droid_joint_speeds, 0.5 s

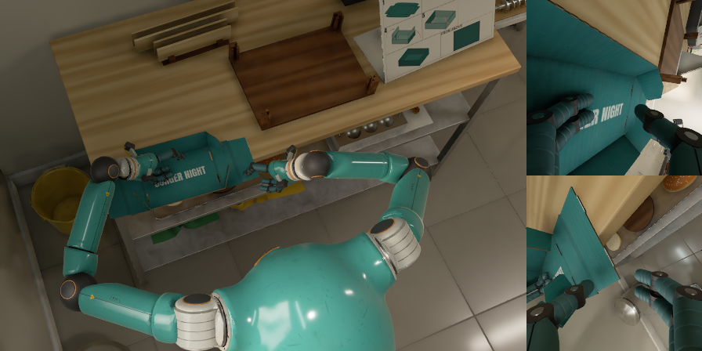R joints 57 55 -36 136 -127 74 24, 437 -65 6, 39 50 -77, -46 -61 -64, 50, tips 0 -34 146, 12 33 147, -12 33 147. L joints 61 60 -26 96 -75 68 -50, 546 139 40, 11 -77 -63, 7 -63 78, 50, tips 0 34 146, 12 -33 147, -12 -33 147. Torso joints 408. Base. Camera -224 311 1642, 37 -22 -90, -39 -92 7

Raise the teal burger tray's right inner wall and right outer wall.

[0.27, -0.16, -0.02, -0.14, 0.08, 0.16, 0.06, 0.61, 0.000, 0.000, 0.000, 0.000, 0.000, 0.000, 0.000, 0.000, 0.000, 0.00, 0.00, 0.00, 0.00, 0.00, 0.00, 0.00, 0.54, 0.000, 0.000, 0.000, 0.000, 0.000, 0.000, 0.000, -0.002, -0.002, 0.000, 0.000, 0.000, 0.000]
